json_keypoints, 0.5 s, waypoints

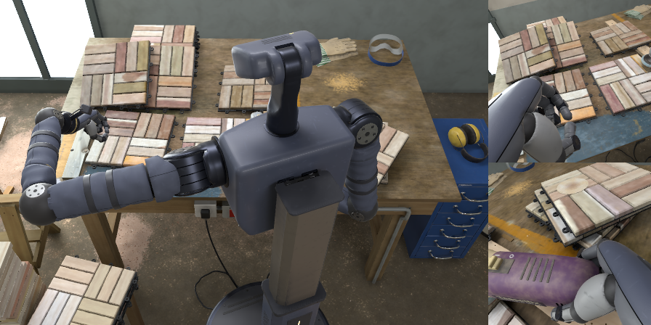R 387 -176 91, 70 2 -72, -9 -99 -11, 40, tips 13 11 127, 19 73 125, 3 59 126, -12 58 122, -28 60 109. L 472 380 323, -16 -44 -88, -94 34 0, 0, tips 18 -37 106, 19 -56 108, 6 -44 74, -10 -40 66, -21 -39 60. Base. Camera -650 366 1380, 62 -24 -75, -36 -93 1
{"right": {"points": [303.4, -178.8, 177.1, 389.8, -146.7, 94.6, 384.6, -205.9, 87.9], "thumb": [13.1, 11.0, 127.0], "index": [19.2, 72.7, 125.3], "middle": [2.8, 58.9, 126.1], "ring": [-12.2, 58.2, 122.0], "little": [-27.5, 60.4, 109.4]}, "left": {"points": [491.1, 433.3, 428.9, 462.6, 383.5, 323.0, 481.4, 376.7, 323.0], "thumb": [17.9, -37.4, 106.2], "index": [18.6, -56.2, 107.7], "middle": [6.3, -43.9, 74.4], "ring": [-9.6, -40.1, 65.9], "little": [-20.9, -38.9, 59.5]}, "base": [0.0, 0.0, 0.000]}

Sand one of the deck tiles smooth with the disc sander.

{"right": {"points": [336.5, -143.8, 162.7, 417.3, -112.9, 76.6, 417.0, -157.6, 72.0], "thumb": [16.4, 34.1, 126.0], "index": [20.1, 53.5, 119.9], "middle": [4.8, 46.0, 121.1], "little": [-28.0, 60.6, 109.4]}, "left": {"points": [489.9, 433.9, 429.2, 461.5, 384.1, 323.3, 480.3, 377.3, 323.3], "thumb": [17.7, -37.5, 106.6], "index": [18.7, -56.2, 107.4], "middle": [6.2, -43.8, 74.7], "ring": [-9.7, -39.6, 66.0], "little": [-20.7, -38.8, 59.6]}}
